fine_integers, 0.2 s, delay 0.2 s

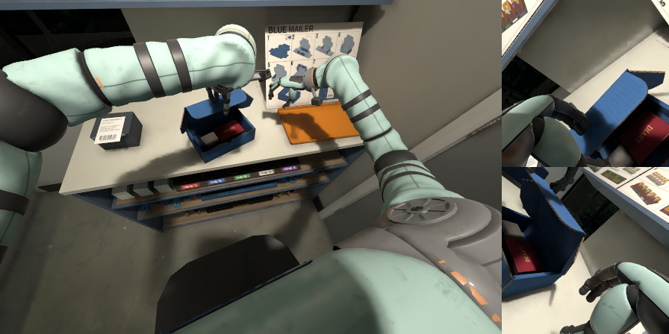R 560 -325 145, 20 17 -96, 76 59 27, 43, tips 13 11 104, 18 67 105, 3 68 105. L 529 -113 205, 3 0 -100, -98 -21 -3, 43, tips 13 -12 104, 18 -67 105, 4 -67 105. Base. Camera 139 -31 530, 45 -23 -86, -37 -93 5
56017,-32478,14547,13170,27052,3721,4342,1284,1128,10441,1803,6710,10533,318,6751,10495,52892,-11340,20510,-24240,19605,-348,4290,1297,-1164,10427,1765,-6747,10530,354,-6681,10495,0,0,0

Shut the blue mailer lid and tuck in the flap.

58844,-30540,16408,10730,28427,6309,4336,1305,1136,10442,1835,6704,10528,319,6762,10498,53952,-3551,24340,-20456,22991,-3901,4439,1305,-1068,10428,1761,-6828,10528,355,-6720,10494,-11,-2,-2
